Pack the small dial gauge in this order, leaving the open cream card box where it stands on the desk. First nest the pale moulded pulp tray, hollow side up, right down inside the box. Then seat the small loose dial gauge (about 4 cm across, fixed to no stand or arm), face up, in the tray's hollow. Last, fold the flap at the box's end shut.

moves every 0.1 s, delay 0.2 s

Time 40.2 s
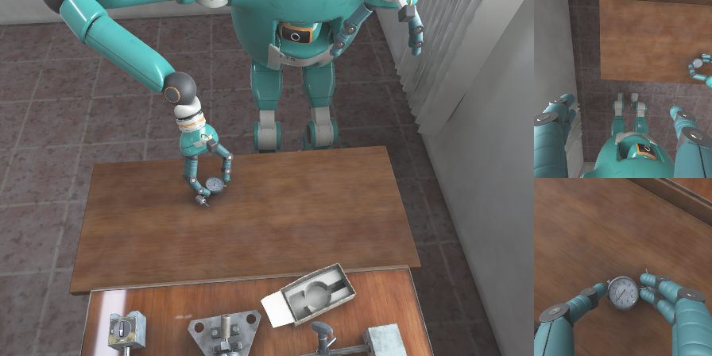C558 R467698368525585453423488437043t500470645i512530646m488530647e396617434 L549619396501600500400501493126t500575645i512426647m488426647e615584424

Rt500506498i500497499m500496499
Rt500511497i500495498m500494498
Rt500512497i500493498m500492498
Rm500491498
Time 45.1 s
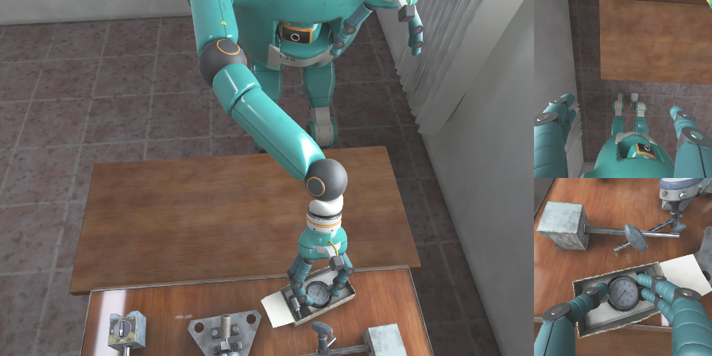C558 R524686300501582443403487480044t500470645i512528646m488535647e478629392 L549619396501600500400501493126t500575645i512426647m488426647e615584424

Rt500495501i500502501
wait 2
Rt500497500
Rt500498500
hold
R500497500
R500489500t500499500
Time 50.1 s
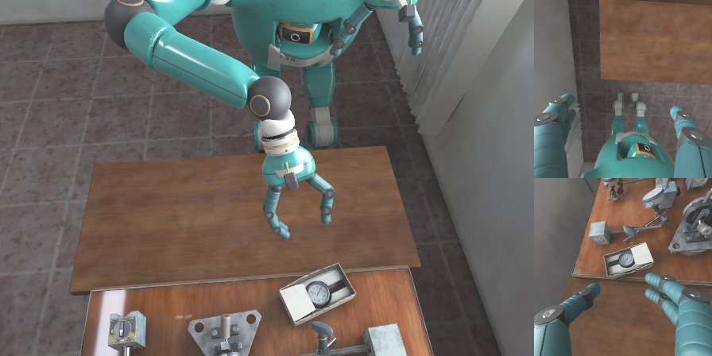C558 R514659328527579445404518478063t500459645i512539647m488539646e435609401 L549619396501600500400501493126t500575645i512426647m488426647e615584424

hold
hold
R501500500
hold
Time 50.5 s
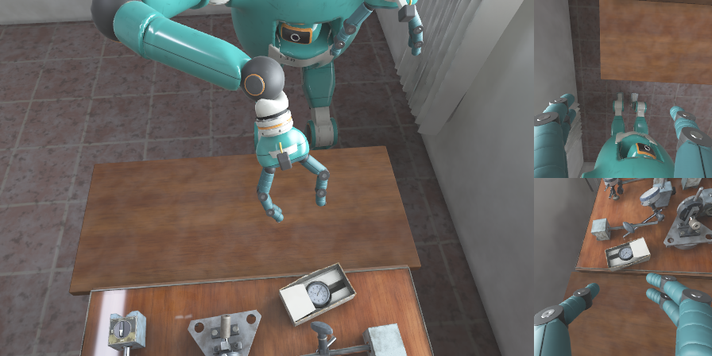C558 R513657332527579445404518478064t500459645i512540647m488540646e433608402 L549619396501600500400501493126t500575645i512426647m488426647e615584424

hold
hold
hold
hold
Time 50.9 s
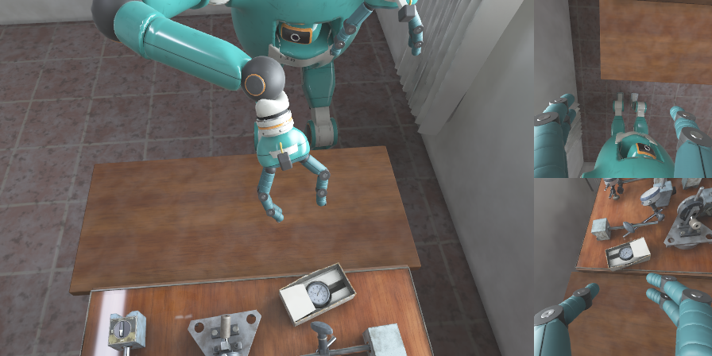C558 R513657332527579445404518478064t500458645i512540647m488540646e433608402 L549619396501600500400501493126t500575645i512426647m488426647e615584424

hold
hold
hold
hold
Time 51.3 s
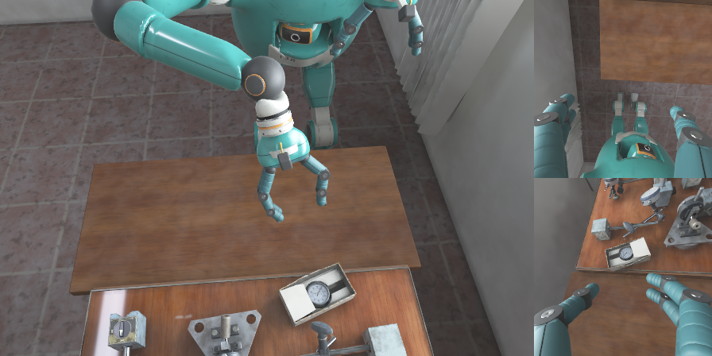C558 R513657332527579445404518478064t500458645i512540647m488540646e433608402 L549619396501600500400501493126t500575645i512426647m488426647e615584424

done
